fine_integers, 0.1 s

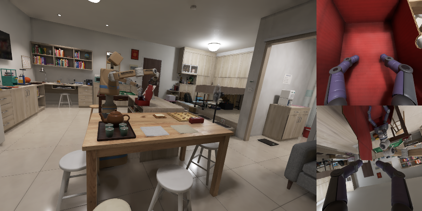R 537 -126 314, 10 87 -49, -91 28 30, 32, tips 0 -24 146, 0 24 147. L 455 28 18, -1 -66 -75, -100 2 0, 52, tips 0 36 146, 0 -33 146. Base. Camera -91 -1855 386, 39 90 -19, 92 -38 9
53704,-12630,31374,-11931,19365,10433,3165,0,-2442,14585,0,2383,14678,45466,2820,1765,17859,-18213,6696,5218,0,3558,14609,0,-3320,14637,0,0,0

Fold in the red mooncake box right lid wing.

54459,-12330,31341,-13227,18105,9641,3149,0,-2490,14592,0,2370,14684,45313,2850,637,17974,-18305,6591,5385,0,3460,14658,0,-3625,14783,-1,-2,-3
